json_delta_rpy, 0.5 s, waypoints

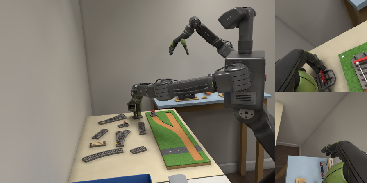R 450 -371 360, 0 0 -100, 100 0 0, 96, tips 15 -12 123, 21 106 124, 4 106 125, -13 107 122, -28 104 102. L 633 -42 15, 0 0 -100, -68 73 0, 38, tips 15 -19 125, 24 -72 126, 6 -73 125, -10 -40 66, -21 -39 60. Base. Camera -38 1366 572, 41 -88 -25, -91 -41 -7

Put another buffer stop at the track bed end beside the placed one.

{"right": {"position": {"x": 0.7, "y": 0.3, "z": -0.2}}, "left": {"position": {"x": -0.1, "y": 1.2, "z": -1.5}, "rotation": {"roll": 0.0, "pitch": 0.1, "yaw": -1.0}, "grip": 0.21, "thumb": {"thumb_x": 1.0, "thumb_y": -10.8, "thumb_z": -1.7}, "index": {"index_x": -0.6, "index_y": 7.1, "index_z": -1.3}, "middle": {"middle_x": 0.1, "middle_y": 5.3, "middle_z": -0.7}, "ring": {"ring_x": 0.0, "ring_y": -0.5, "ring_z": -2.5}, "little": {"little_x": 0.0, "little_y": -0.5, "little_z": -2.5}}, "base": {"forward": 0.0, "left": -0.1, "turn_left": 0.0}}
